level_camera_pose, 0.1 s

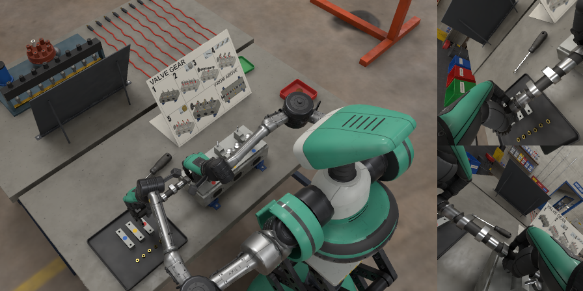R -117 1269 833, -13 98 15, -68 -20 70, 3, tips 15 33 124, 16 58 126, 7 44 63, -10 42 57, -22 41 51. L -260 1269 699, 4 97 -25, 66 -22 -72, 2, tips 15 -34 124, 16 -58 126, 7 -45 63, -10 -43 56, -22 -42 51. Base. Camera 1404, -1 80 61, 100 2 0
R471817458487598515432480570003t500500500i500500500m500500500r500500500l500500500 L435817425504597475566478428002t500500500i500500500m500500500r500500500l500500500 B500500500

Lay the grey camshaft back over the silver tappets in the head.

R471810458486598515432480570000t503528488i506470486m500501499l500501499 L435810425504597475566479428000t505471487i506530485r500501500
